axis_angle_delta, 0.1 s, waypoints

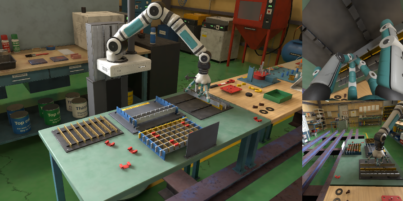R 544 337 53, 0 0 -100, 1 100 0, 2, tips 0 -9 146, 98 -32 140, 6 7 148, -6 7 147, -100 -33 140. Base. Camera 1586 -851 703, -73 55 -41, 59 81 3

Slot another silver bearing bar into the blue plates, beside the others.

position: 0.0 0.0 1.2; rotation: 0.28 0.35 -0.89 0.3; gripper: 0.0; thumb: 0.0 1.1 -0.6; index: -0.5 0.2 0.3; middle: -0.8 -1.0 -0.7; ring: 0.8 -0.9 -0.7; little: 0.0 0.0 0.1
base: 0.0 0.0 0.0
